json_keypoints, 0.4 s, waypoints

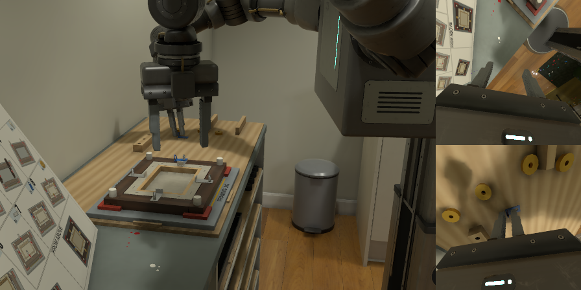R 498 -471 27, -18 17 -97, -97 16 20, 13. L 396 250 236, 0 0 -100, -96 -28 0, 64. Base. Camera 300 968 472, 5 -95 -32, -100 -5 1
{"right": {"points": [519.2, -491.6, 143.2, 514.0, -473.5, 23.6, 482.0, -468.2, 30.3]}, "left": {"points": [396.7, 250.2, 355.8, 356.2, 237.9, 236.0, 436.6, 261.7, 235.7]}, "base": [0.0, 0.0, 0.000]}

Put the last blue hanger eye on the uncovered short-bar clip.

{"right": {"points": [519.3, -491.7, 143.0, 507.9, -472.5, 24.7, 488.5, -469.3, 28.8]}, "left": {"points": [396.9, 250.3, 355.8, 356.3, 238.0, 236.0, 436.7, 261.8, 235.6]}, "base": [0.0, -0.1, 0.000]}
